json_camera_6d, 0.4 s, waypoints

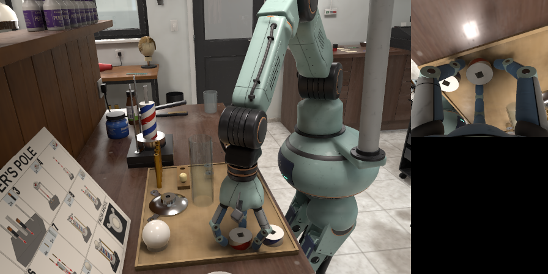R 77 214 691, 2 93 38, -75 -23 62, 60, tips 0 -38 147, 33 19 146, -33 19 147. Base. Camera 494, -3 -92 -39
{"arm": {"position": [0.077, 0.214, 0.691], "rotation": [-0.659, 0.299, -0.690, -0.752, -0.233, 0.617], "gripper": 0.060, "thumb": [0.000, -0.038, 0.147], "index": [0.033, 0.019, 0.146], "middle": [-0.033, 0.019, 0.147]}, "base": [0.000, 0.000, 0.000]}

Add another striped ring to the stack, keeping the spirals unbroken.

{"arm": {"position": [0.076, 0.215, 0.691], "rotation": [-0.659, 0.298, -0.690, -0.751, -0.232, 0.618], "gripper": 0.051, "thumb": [0.000, -0.033, 0.147], "index": [0.029, 0.016, 0.146], "middle": [-0.028, 0.017, 0.147]}, "base": [0.000, 0.000, 0.000]}
